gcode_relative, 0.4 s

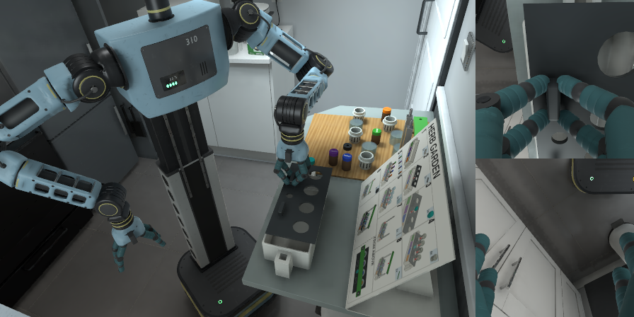R 212 -319 -5, 0 0 -100, 0 100 0, 112, tips 19 -66 131, 19 66 131, -19 66 131, -19 -66 131. L 385 134 117, 1 -3 -100, 84 54 -1, 4, tips 19 9 129, 19 -12 130, -19 -11 130, -19 10 130. Base. Camera 906 -324 761, -68 38 -62, 57 81 -14

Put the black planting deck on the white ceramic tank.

T1 G91 G1 X0.0 Y-0.4 Z-0.2
T2 G91 G1 X-1.1 Y-7.6 Z-11.5 A0.2 B0.2 C0.0 S0.0
